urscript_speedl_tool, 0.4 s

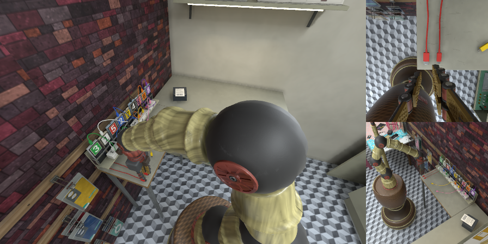R -186 671 304, -1 100 1, 26 -1 97, 22. Base. Camera 762, 0 71 70, 100 0 0

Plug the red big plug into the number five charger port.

speedl(in_tool([0.012, 0.001, 0.016, 0.00, 0.00, 0.02]), a=5)
rq_move(213)
set_base([0.000, 0.000, 0.000])
